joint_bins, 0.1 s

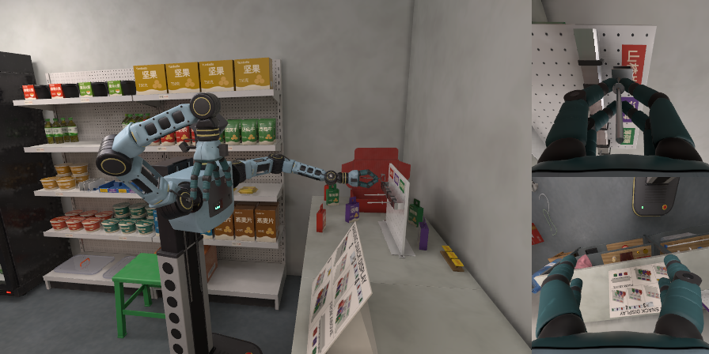R joints 19 137 11 98 -37 111 104, 303 -364 462, 0 0 -100, 0 100 0, 112, tips 19 -66 131, 19 66 131, -19 66 131, -19 -66 131. L joints 92 71 -107 71 -52 -17 -31, 698 559 274, 99 17 0, 0 0 100, 0, tips 19 6 131, 19 -11 131, -19 -6 130, -19 6 130. Torso joints 704. Base. Camera 740 -1082 701, -35 90 -25, 93 35 -4

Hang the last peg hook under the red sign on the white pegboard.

128 128 128 128 128 128 128 255 128 128 128 128 128 128 128 128 128 128 128 128 123 125 130 124 121 125 136 0 128 128 128 128 128 128 128 128 128 128 128 128 128 128 128 128
